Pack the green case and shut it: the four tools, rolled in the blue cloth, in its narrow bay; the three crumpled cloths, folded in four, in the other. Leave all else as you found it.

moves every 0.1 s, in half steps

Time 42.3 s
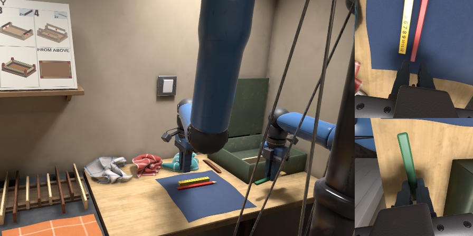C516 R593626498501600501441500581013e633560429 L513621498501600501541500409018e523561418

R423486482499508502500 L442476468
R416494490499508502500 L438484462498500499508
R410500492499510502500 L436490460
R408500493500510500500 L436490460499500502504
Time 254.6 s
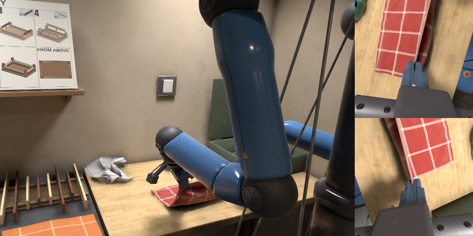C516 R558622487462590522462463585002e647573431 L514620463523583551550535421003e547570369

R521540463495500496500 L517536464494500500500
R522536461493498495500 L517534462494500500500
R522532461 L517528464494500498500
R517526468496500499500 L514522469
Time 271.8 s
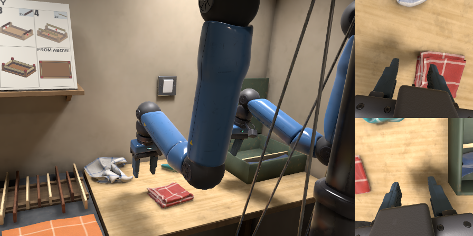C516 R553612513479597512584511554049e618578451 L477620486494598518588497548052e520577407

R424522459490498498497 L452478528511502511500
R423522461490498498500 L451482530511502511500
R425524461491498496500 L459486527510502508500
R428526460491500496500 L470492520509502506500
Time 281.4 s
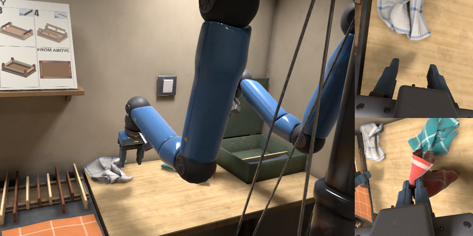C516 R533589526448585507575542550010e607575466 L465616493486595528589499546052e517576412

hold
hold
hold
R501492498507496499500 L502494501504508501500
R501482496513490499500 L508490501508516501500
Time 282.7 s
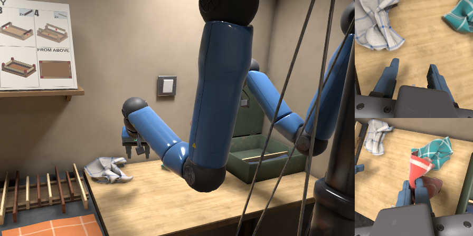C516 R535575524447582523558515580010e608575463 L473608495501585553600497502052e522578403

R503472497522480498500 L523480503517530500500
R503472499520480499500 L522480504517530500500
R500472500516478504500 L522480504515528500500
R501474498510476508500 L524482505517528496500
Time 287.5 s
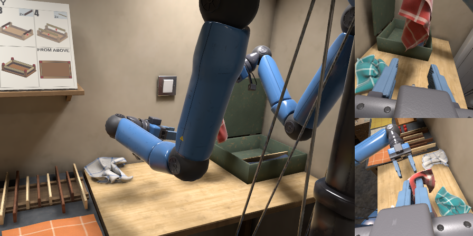C516 R534547520420553472467500594009e606569482 L508589502583520552553500415047e513576413

R474480496 L535512510517500473495
R474482496 L535512510517500473500
R475482497 L535512510517500473496
R475482497 L536512508517502473500
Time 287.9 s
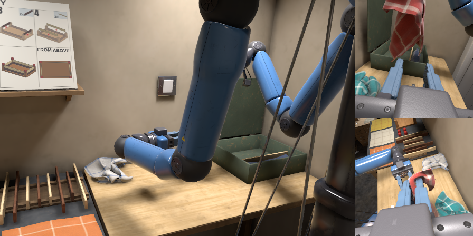C516 R528543520420553472467500594009e602568485 L516592504585495552552500415038e514576413

R477482497 L534510507515502474500
R480486496 L527510507513500479500
R484490498 L519508506510500485500
R492494499 L510502502506500491500
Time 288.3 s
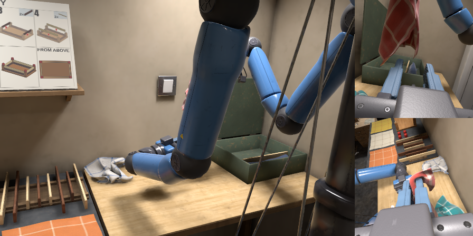C516 R524540519420553472467500594009e599566487 L522594506583475550552500414038e514575416

L504500500501500498497
L501500498500500500497
L500500500500500500497
hold
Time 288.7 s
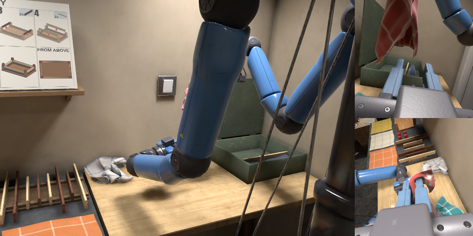C516 R524540519420553472467500595009e599566487 L522594506583474550552500414035e514575416

hold
hold
hold
hold
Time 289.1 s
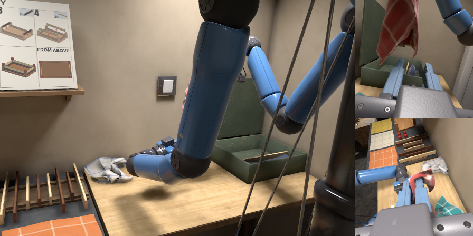C516 R524540519420553472467500594009e599566487 L522594506583474550552500414035e514575416

hold
hold
hold
hold
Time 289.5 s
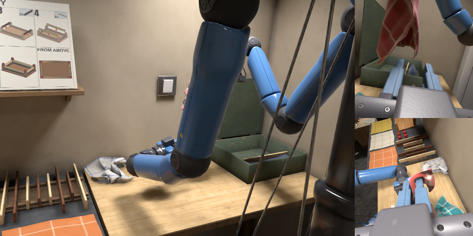C516 R524540519420553472467500594009e599566487 L522594506583474550552500414035e514575416

hold
hold
hold
hold
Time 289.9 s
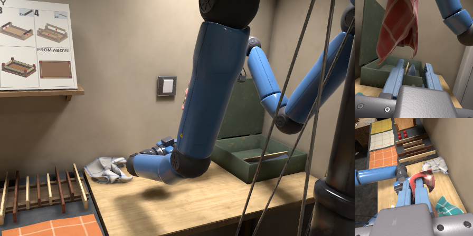C516 R524540519420553472467500594009e599566487 L522594506583474550552500414035e514575416

hold
hold
hold
hold
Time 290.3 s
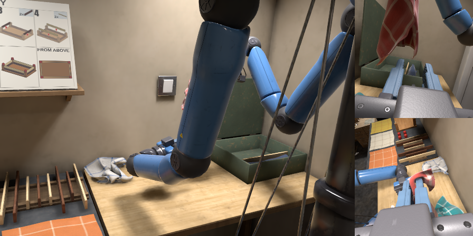C516 R524540519420553472467500594009e599566487 L522594506583474550552500414035e514575416

hold
hold
hold
hold
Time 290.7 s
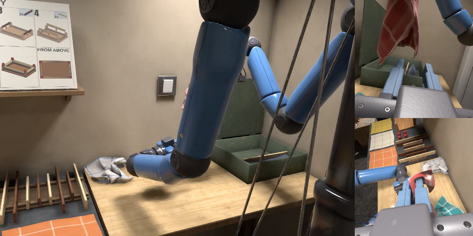C516 R524540519420553472467500594009e599566487 L522594506583474550552500414035e514575416

hold
hold
hold
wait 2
L511496504
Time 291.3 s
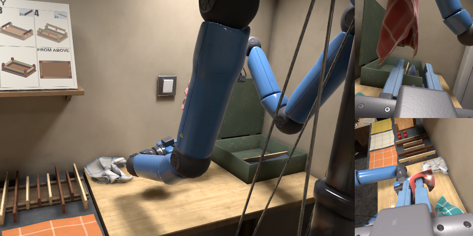C516 R524540519420553472467500594009e599566487 L522594506583474550552500414035e514575416

L523490512
L535486516
L541484521500500500494
L544484524
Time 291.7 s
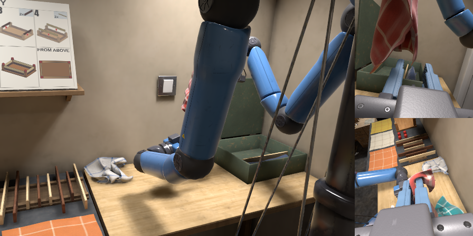C516 R524540519420553472467500594009e599566487 L529591510583474550552500414035e516576416

L543486526500500500489
L537490521
L526490515
L512494507
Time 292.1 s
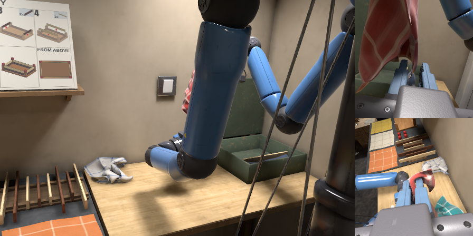C516 R524540519420553472467500594009e599566487 L537589514583474550552500414024e518576416

hold
hold
L500500500500500500476
hold
hold
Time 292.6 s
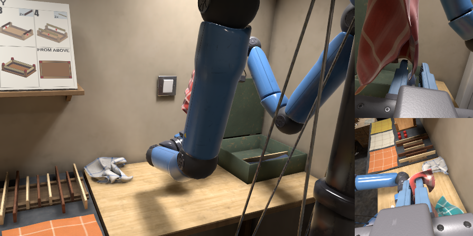C516 R524540519420553472467500594009e599566487 L538589515583474550552500414016e518576416

hold
hold
hold
hold
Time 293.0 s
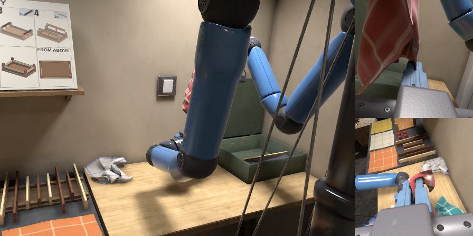C516 R524540519420553472467500594009e599566487 L538589515583474550552500414002e518576416

hold
hold
hold
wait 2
R509504504 L484498491496498505500
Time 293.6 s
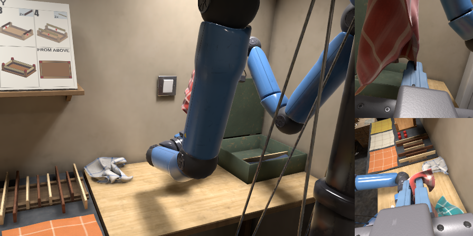C516 R524540519420553472467500594009e599566487 L537589515583475550552500414002e518576416

R520508508 L466494482494496510500
R528514511 L453490477490494515500
R532520513500502500500 L446484474486494518500
R533524513 L446480474486494520500
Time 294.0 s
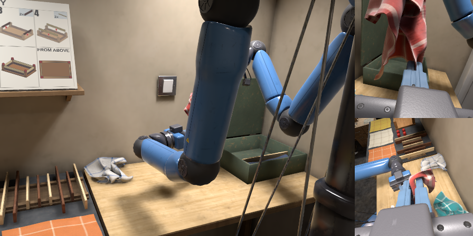C516 R530544522419552473468500595009e603567486 L526586509583490555556499417002e519577410

R532524511499502502500 L449478475487494521500
R532528511 L458474481487492521500
R530530512 L467470487488492519500
R529532509 L473466491487494516500
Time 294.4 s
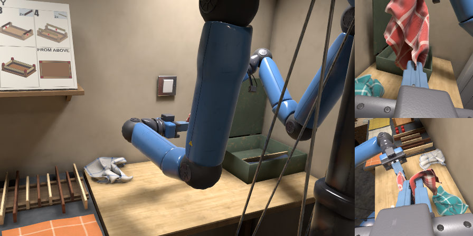C516 R537550524419551473469500595009e607570482 L517580505579508560560500420002e519577407

R529534507499502502500 L478460496488494514500
R527538507 L479452498490494513500
R524540505 L480446501491494512500
R517540500500504500500 L481442505491494512500
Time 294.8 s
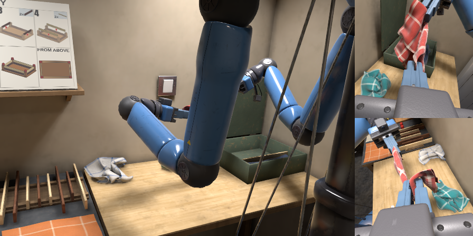C516 R543559526418550474470500595009e611572478 L513569505575522563564500423002e518577408

R512540498499506502500 L480440507489494511500
R503540497499508502500 L484438507489494511500
R498540495499510502500 L488438508490492513500
R495538491501512503500 L493442508488490514500
